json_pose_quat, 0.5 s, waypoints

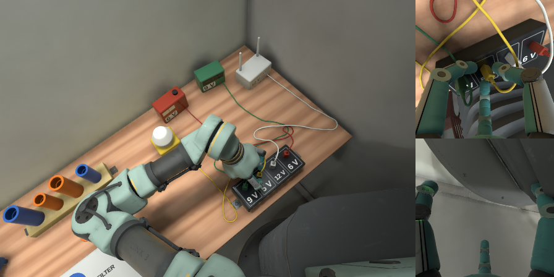R 46 -232 372, 12 0 -99, 94 32 11, 142, tips 0 -82 147, 71 41 147, -71 41 147. L 328 169 851, -10 -38 -92, 70 -68 21, 28, tips 0 22 147, 19 -11 147, -19 -11 147. Camera 130 240 1539, 42 7 -90, -9 -99 -11
{"right": {"position": [0.046, -0.232, 0.372], "rotation": [0.049, 0.582, 0.811, 0.035], "gripper": 0.142, "thumb": [0.000, -0.082, 0.147], "index": [0.071, 0.041, 0.147], "middle": [-0.071, 0.041, 0.147]}, "left": {"position": [0.328, 0.169, 0.851], "rotation": [0.163, 0.909, 0.366, -0.119], "gripper": 0.028, "thumb": [0.000, 0.022, 0.147], "index": [0.019, -0.011, 0.147], "middle": [-0.019, -0.011, 0.147]}}

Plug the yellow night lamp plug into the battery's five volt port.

{"right": {"position": [0.045, -0.232, 0.372], "rotation": [0.050, 0.583, 0.810, 0.035]}, "left": {"position": [0.328, 0.180, 0.930], "gripper": 0.067, "thumb": [0.000, 0.043, 0.147], "index": [0.037, -0.021, 0.147], "middle": [-0.037, -0.021, 0.147]}}
